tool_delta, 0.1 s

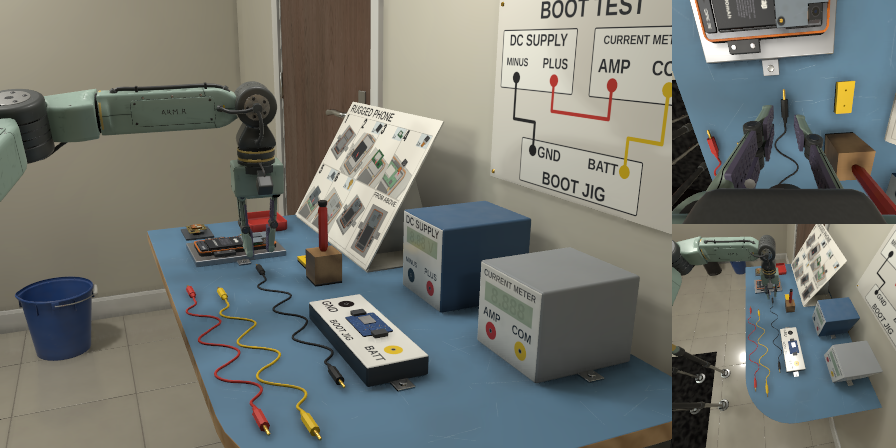R -141 347 1102, -2 100 7, 96 0 29, 26. Base. Camera 408, 0 27 96, 100 1 0

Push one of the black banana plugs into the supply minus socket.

R497500511500500497493 B500500500
